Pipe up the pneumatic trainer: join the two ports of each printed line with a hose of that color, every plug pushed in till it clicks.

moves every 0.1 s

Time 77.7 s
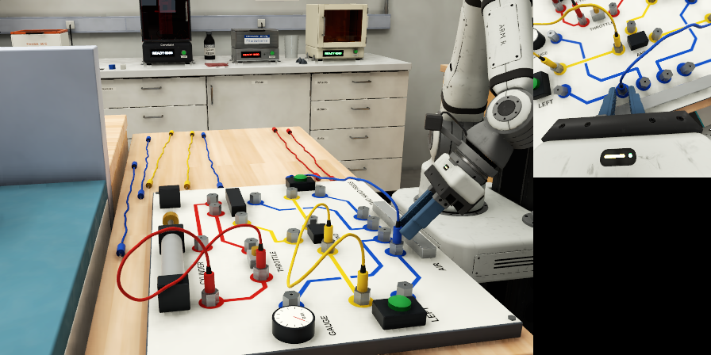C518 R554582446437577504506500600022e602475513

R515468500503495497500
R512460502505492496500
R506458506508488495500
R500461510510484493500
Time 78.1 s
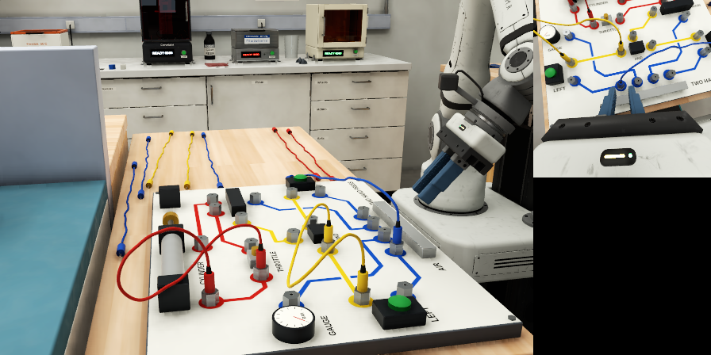C518 R559568447440580503497494600022e604472525

R494468516511481491500
R490477523512479490500
R487488528514478490500
R484496533514477490500
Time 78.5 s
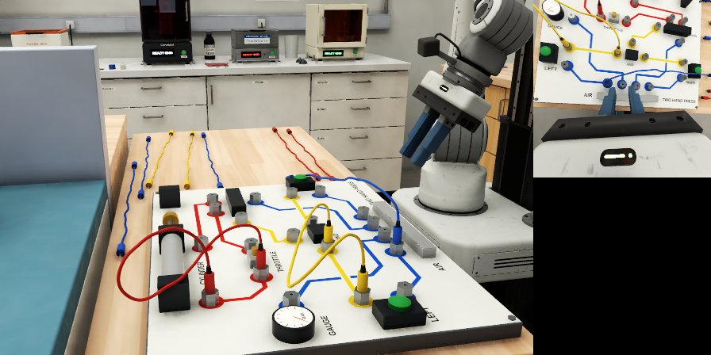C518 R556556457452588501463478590022e605470539

R482503538514477490500
R481508542514477490500
R480511543514477490500
R479512544514477490500
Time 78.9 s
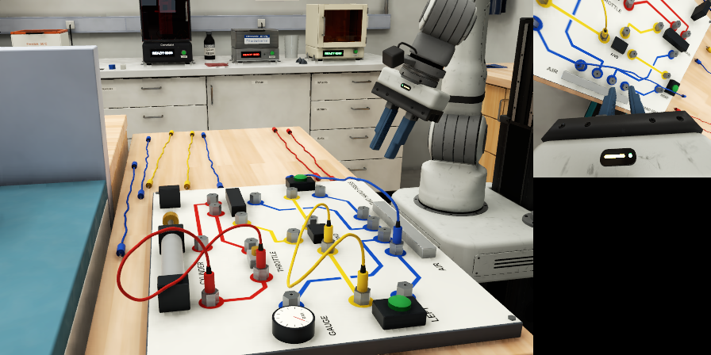C518 R547559474465593505431470566022e607469547

R479512546514477490500
R480512546515477490500
R479512546515476490500
R478513546514476490500
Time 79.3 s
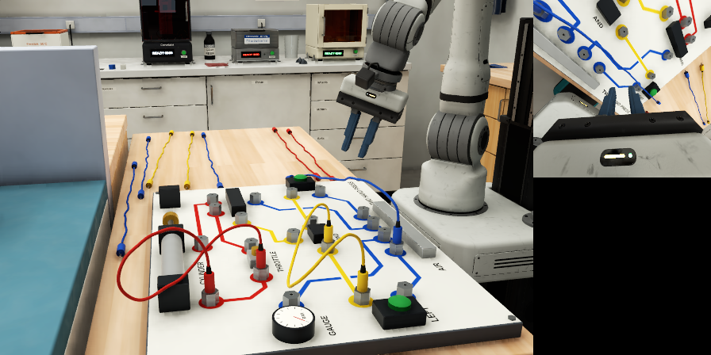C518 R539564493476596515410472533022e608469548

R478512547514477491500
R478512546515477491500
R478512546515477490500
R478513545514478490500
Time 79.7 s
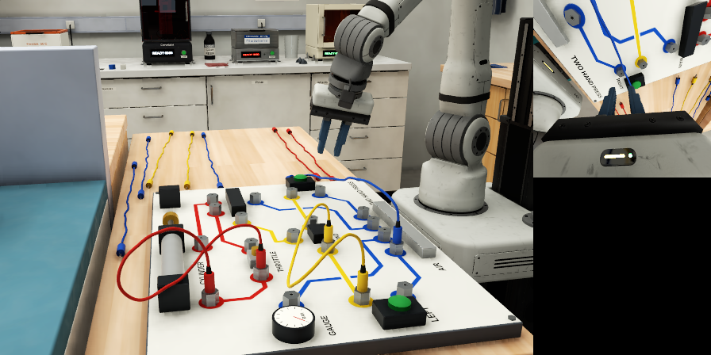C518 R529569513483595527401484495022e605469545

R480514542513480492500
R482515537511482493500
R486515529508487495500
R490514521506491497500
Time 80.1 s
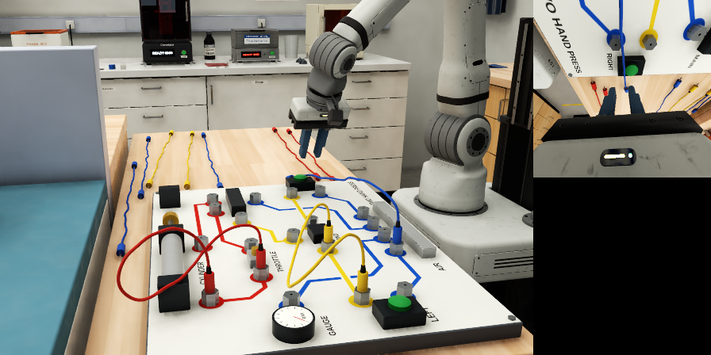C518 R522575528486592536404497471022e598470543

R494510513504495499500
R496507506502498500500
R498503502
hold
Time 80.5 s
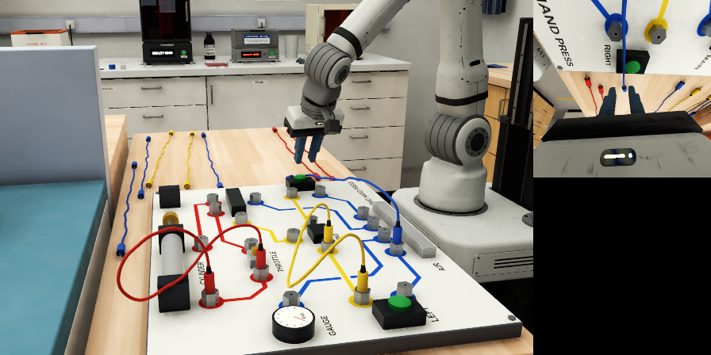C518 R520579533485591539406500465022e595470541

hold
R500500500
hold
hold
R497505507
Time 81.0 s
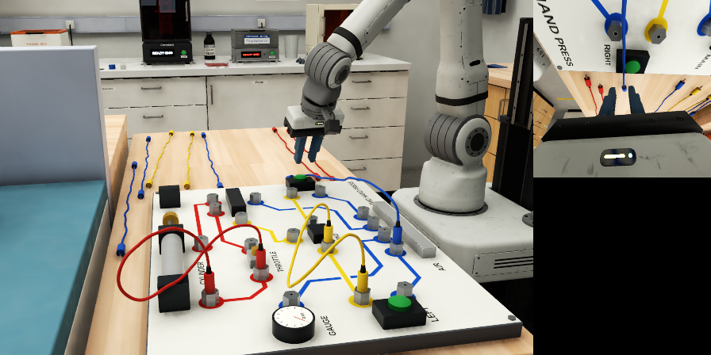C518 R520579533485591540406500465022e595470542

R494510514500499500500
R491516522
R489520527500499500500
R488522527500499500500
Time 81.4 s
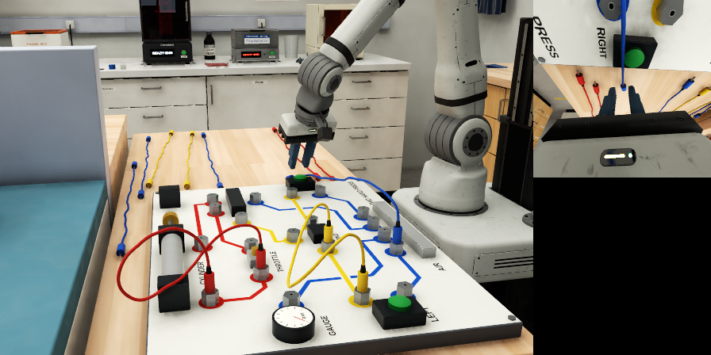C518 R516585541484591539407500464022e591471541

R490521523
R494519516500499500500
R497517508
R498514502
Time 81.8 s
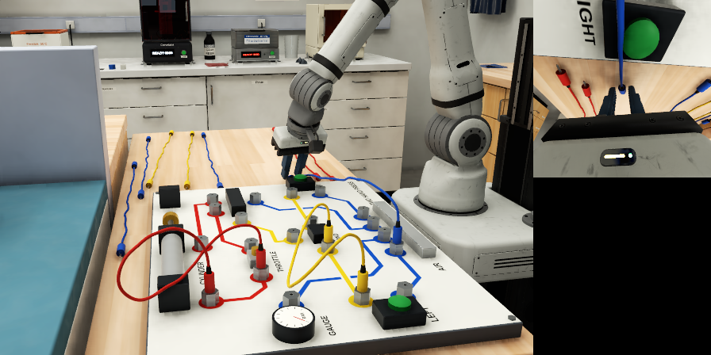C518 R513594549484591539407500463022e583472541

R499511500
R500506500
hold
R501502500500500500478
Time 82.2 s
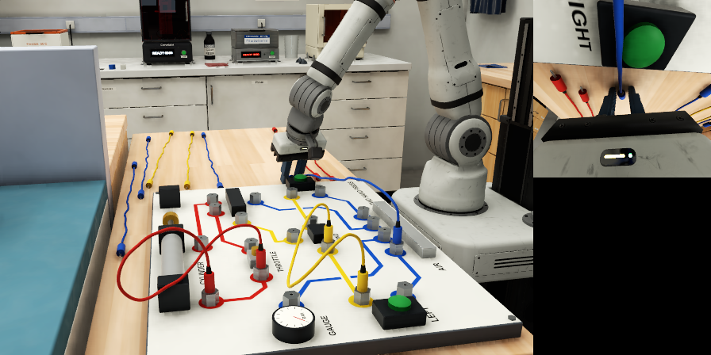C518 R513596549484591539407500463022e580473540

hold
R500502500
hold
hold
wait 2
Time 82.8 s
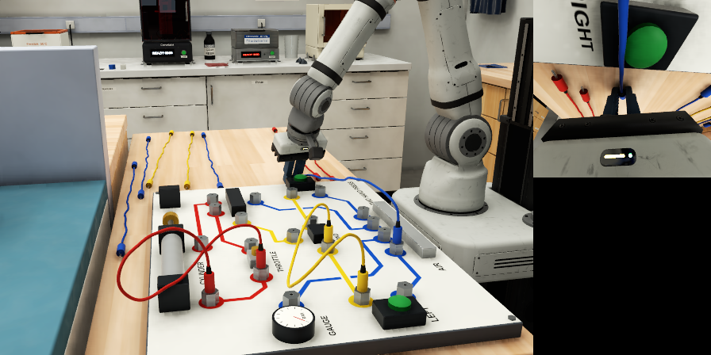C518 R513596549484591539407500463012e581473540

hold
R499498499
R500492497499501501500
R502480493498504502500
R504470487497506503500
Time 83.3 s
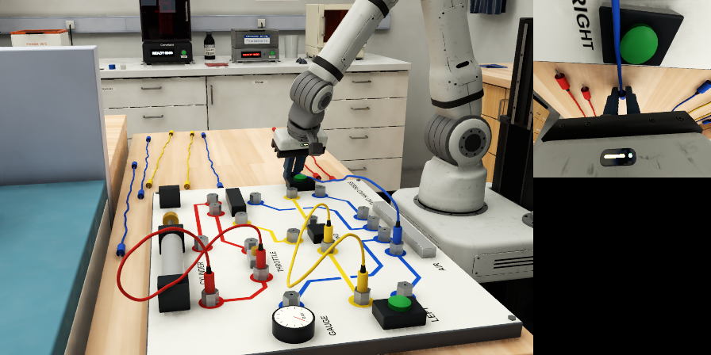C518 R513592547484591538406498465012e585472541

R505464478495509505500
R507461471493513506500
R510462464492515507500
R510466458491516508500
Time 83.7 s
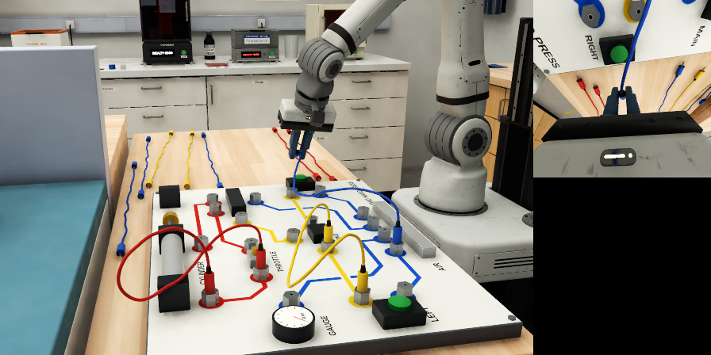C518 R516576535482593533402487482012e598470544

R511470454491517508500
R512473453491517508500
R512475451490517508500
R512477450490517509500
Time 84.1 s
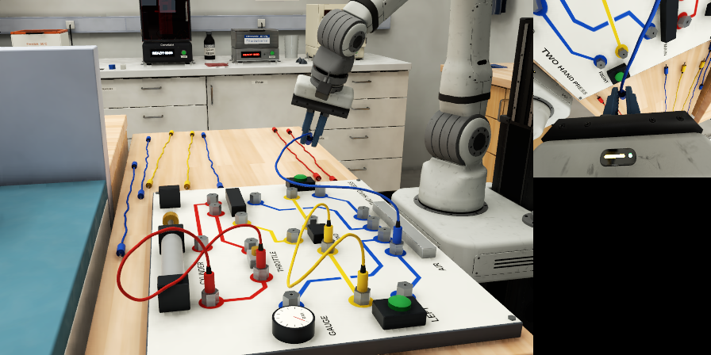C518 R521564515477594525404474509012e605469546

R512478450491517508500
R511477449491517508500
R511477449490517508500
R512477450490516509500
